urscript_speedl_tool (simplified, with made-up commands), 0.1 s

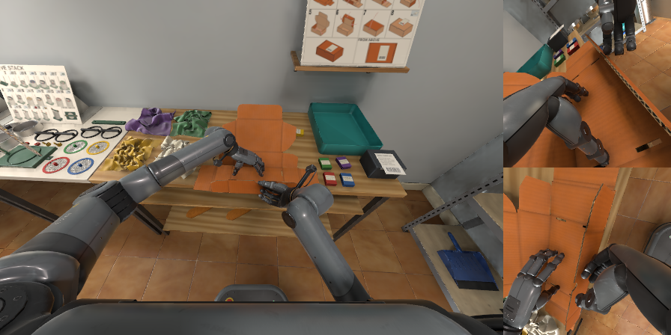R 45 518 344, -82 20 54, 31 94 12, 29, tips 17 23 124, 25 67 124, 6 71 125, -15 71 121. L -16 579 457, 2 100 1, -100 2 -4, 96, tips 17 12 122, 29 -106 123, 6 -108 125, -18 -107 121. Base. Head 0 50. Camera 1398, 0 77 64, 100 0 0

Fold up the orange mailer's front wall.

right: speedl(in_tool([0.077, 0.081, 0.064, -0.71, -0.40, -0.14]), a=5)
right: rq_move(177)
right: set_thumb([0.000, 0.000, 0.000])
right: set_index([0.000, 0.000, 0.000])
right: set_middle([0.000, 0.000, 0.000])
right: set_ring([0.000, 0.000, 0.000])
left: speedl(in_tool([0.000, 0.000, 0.000, 0.00, 0.00, 0.00]), a=5)
left: rq_move(0)
left: set_thumb([0.000, 0.000, 0.000])
left: set_index([0.000, 0.000, 0.000])
left: set_middle([0.000, 0.000, 0.000])
left: set_ring([0.000, 0.000, 0.000])
set_base([0.000, 0.000, 0.00])
set_head([0.00, 0.00])
